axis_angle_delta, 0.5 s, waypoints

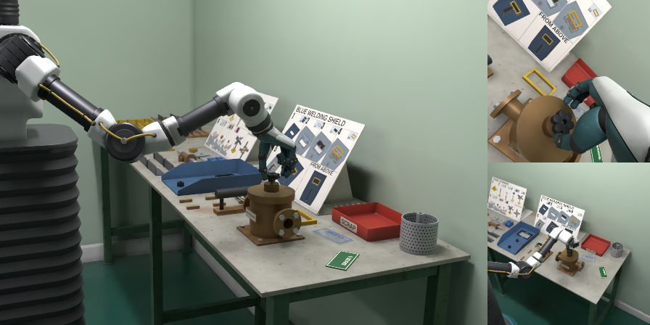R 619 -409 169, 0 0 -100, 98 19 0, 50, tips 14 14 124, 24 79 126, 6 78 125, -10 40 66, -21 39 60. Base. Camera -62 -1776 577, 38 89 -24, 92 -39 2

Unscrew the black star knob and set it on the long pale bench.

position: -0.1 0.1 0.1; gripper: 4.6; thumb: 0.0 0.3 -0.1; index: 0.0 0.0 0.0; middle: 0.0 0.1 0.0; ring: 0.0 0.0 -0.1; little: 0.0 0.0 0.0
base: 0.0 0.0 0.0
